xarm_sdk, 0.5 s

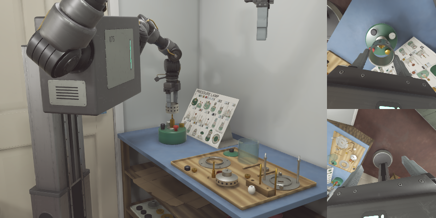R 555 -103 607, 0 0 -100, 0 -100 0, 110. L 73 812 211, 0 0 -100, 20 98 0, 69. Base. Camera 580 -1041 639, -28 93 -23, 96 28 -2
right.set_servo_cartesian([554.8, -103.1, 607.4, -180.0, 0.0, 0.0])
right.set_gripper_position(850)
left.set_servo_cartesian([73.3, 812.3, 210.7, 179.9, -0.2, 168.6])
left.set_gripper_position(531)
base.move(0.0, 0.0, 0.0)

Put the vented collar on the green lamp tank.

right.set_servo_cartesian([555.1, -102.9, 607.3, -180.0, 0.0, 0.0])
left.set_servo_cartesian([73.4, 812.2, 166.9, 180.0, -0.2, 168.6])
left.set_gripper_position(503)
